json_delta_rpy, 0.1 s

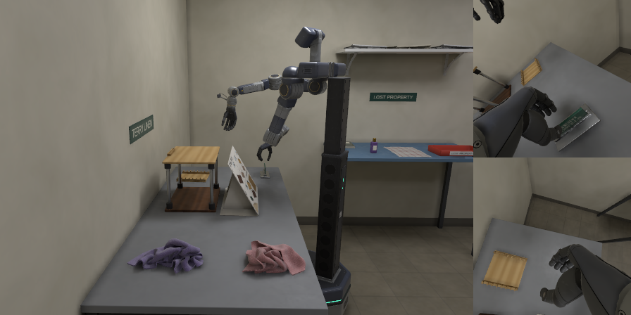R 627 31 1131, 6 62 -78, 17 -78 -60, 47, tips 15 16 124, 21 78 125, 4 78 125, -12 78 121, -27 80 109. L 376 -82 915, 0 0 -100, -91 -42 0, 28, tips 15 -25 125, 21 -68 126, 4 -69 126, -13 -69 122, -28 -71 109. Base. Camera -664 2010 1508, 50 -83 -24, -86 -52 0

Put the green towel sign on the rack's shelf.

{"right": {"grip": 0.50}, "left": {"position": {"x": -0.1, "y": 0.0, "z": -9.9}, "grip": 0.29}}
